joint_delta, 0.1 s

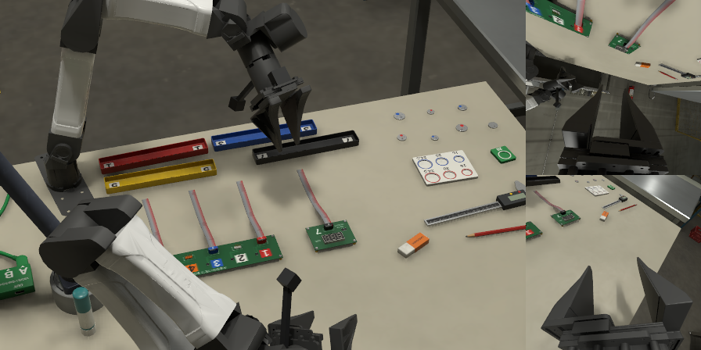R joints -52 -36 163 20 30 98, 297 -328 118, 85 32 -42, 50 -76 43, 75. L joints 26 15 88 44 49 -46, 414 28 159, 8 -77 -63, 100 10 0, 34. Camera -168 -1044 1149, 33 67 -66, 89 -45 -1

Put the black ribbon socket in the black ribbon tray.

L526605394546510448500
